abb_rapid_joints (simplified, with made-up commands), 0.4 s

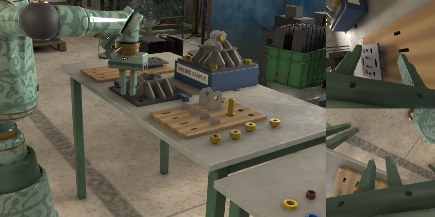R joints 117 66 -112 110 127 -100 13, 452 -342 983, -1 1 -100, -87 50 1, 20. L joints 19 80 -25 108 73 -34 -67, 541 424 934, 75 -20 -62, -60 16 -78, 69. Torso joints 305. Base. Camera 299 -1536 1376, 20 91 -35, 98 -21 2
T_ROB_R: MoveAbsJ [117.4,65.6,-112.0,109.8,126.9,-100.0,13.2], v10, fine, tool0;
T_ROB_R: g_MoveTo 19.6;
T_ROB_L: MoveAbsJ [19.3,79.8,-25.3,107.8,73.0,-33.6,-66.7], v10, fine, tool0;
T_ROB_L: g_MoveTo 68.6;
Set_torso [304.7];
Set_base [0.0,0.0,0.0];

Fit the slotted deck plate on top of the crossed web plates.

T_ROB_R: MoveAbsJ [117.3,65.5,-112.0,109.7,126.9,-99.9,13.1], v10, fine, tool0;
T_ROB_L: MoveAbsJ [5.1,50.0,-2.0,106.8,20.4,-41.2,-35.4], v300, fine, tool0;
Set_base [0.0,0.1,0.0];
